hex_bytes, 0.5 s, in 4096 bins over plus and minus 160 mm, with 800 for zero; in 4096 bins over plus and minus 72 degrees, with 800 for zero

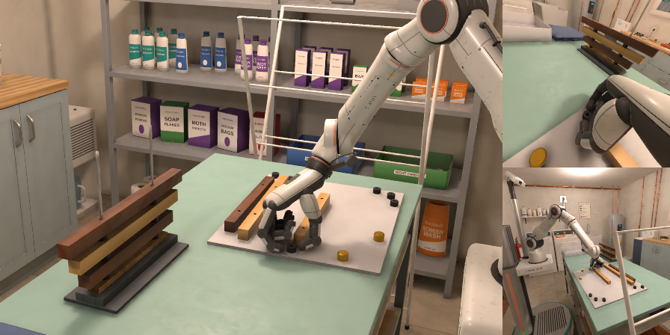R 107 658 1241, 7 94 -33, -98 0 -20, 16, tips 24 40 154, 25 93 156, 9 62 106, -14 57 94, -30 55 85. Base. Camera 664, 1 34 94, 100 -2 0

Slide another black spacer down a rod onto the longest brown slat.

800800800800800800F108048418048037B980D800800800800800800800800800800800800
